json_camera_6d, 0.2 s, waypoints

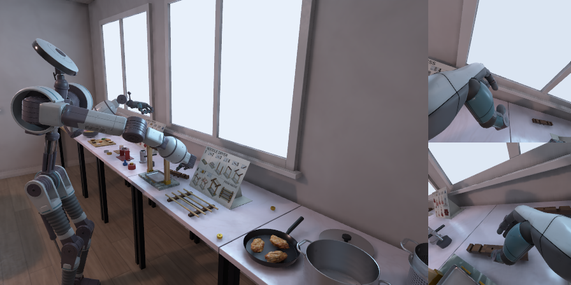R -240 186 1989, -63 48 62, 61 -19 77, 48, tips 22 24 153, 30 92 154, 6 93 155. L -544 -246 2292, 68 69 -26, -52 20 -83, 28, tips 25 -25 133, 25 -92 135, 9 -55 93. Base. Camera 1577, 3 -97 -26
{"right": {"position": [-0.240, 0.186, 1.989], "rotation": [-0.486, -0.857, 0.171, 0.609, -0.192, 0.769], "gripper": 0.048, "thumb": [0.022, 0.024, 0.153], "index": [0.030, 0.092, 0.154], "middle": [0.006, 0.093, 0.155]}, "left": {"position": [-0.544, -0.246, 2.292], "rotation": [0.514, -0.697, -0.499, -0.524, 0.205, -0.827], "gripper": 0.028, "thumb": [0.025, -0.025, 0.133], "index": [0.025, -0.092, 0.135], "middle": [0.009, -0.055, 0.093]}, "base": [0.000, 0.000, 0.000]}

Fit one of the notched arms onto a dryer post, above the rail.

{"right": {"position": [-0.240, 0.188, 1.990], "rotation": [-0.487, -0.857, 0.170, 0.606, -0.192, 0.772], "gripper": 0.048, "thumb": [0.022, 0.024, 0.153], "index": [0.030, 0.092, 0.154], "middle": [0.006, 0.093, 0.154]}, "left": {"position": [-0.544, -0.246, 2.292], "rotation": [0.514, -0.697, -0.499, -0.524, 0.205, -0.826], "gripper": 0.028, "thumb": [0.025, -0.025, 0.133], "index": [0.024, -0.092, 0.135], "middle": [0.009, -0.055, 0.093]}, "base": [0.000, 0.000, 0.000]}
